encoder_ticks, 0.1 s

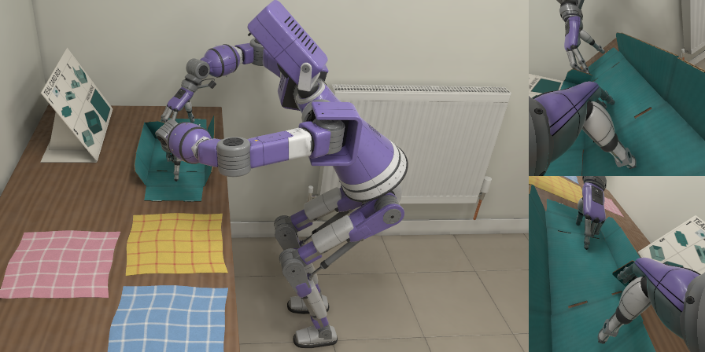R joints -45 112 78 104 98 -49 -9, 550 -245 56, 0 0 -100, 74 68 0, 96, tips 15 -13 123, 21 106 124, 4 106 125, -13 107 121. L joints 126 28 -99 83 117 -52 -47, 556 -6 13, 1 -1 -100, 0 100 -1, 73, tips 15 14 121, 16 -105 124, 6 -43 74, -10 -40 66. Torso joints 267. Base. Camera 471 1662 1051, -11 -84 -54, -99 9 6
1536,3319,2937,3236,3162,1490,1944,96,15,-13,123,21,106,124,4,106,125,-13,107,121,3482,2370,923,2993,3381,1457,1518,73,15,14,121,16,-105,124,6,-43,74,-10,-40,66,267,0,0,2048

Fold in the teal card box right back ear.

1535,3322,2938,3232,3164,1490,1942,96,15,-13,123,21,106,124,4,106,125,-13,106,121,3470,2366,916,2985,3376,1460,1511,58,15,7,123,16,-91,127,6,-43,74,-10,-41,65,267,0,0,2048
